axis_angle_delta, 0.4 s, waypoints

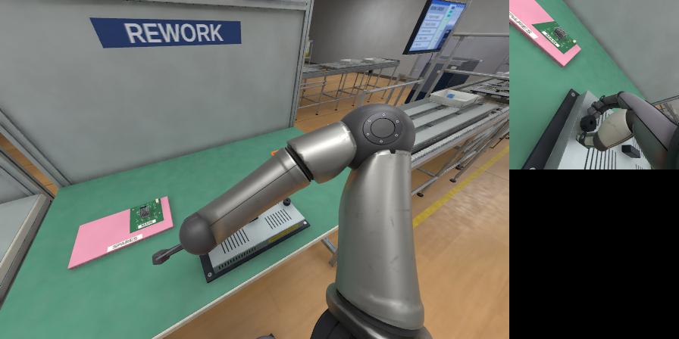R 403 -46 864, 0 0 -100, 97 -24 0, 34, tips 13 16 105, 20 62 105, 6 63 105, -8 34 55. Base. Camera 126 -41 1306, 68 -36 -63, -47 -88 0

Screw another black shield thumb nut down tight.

position: -0.1 -0.1 0.0; rotation: 0.01 0.00 1.00 50.8; gripper: 3.4; thumb: 0.0 0.0 0.0; index: 0.0 0.0 0.0; middle: 0.0 0.0 0.0; ring: 0.0 0.0 -0.1
base: 0.0 0.0 0.0
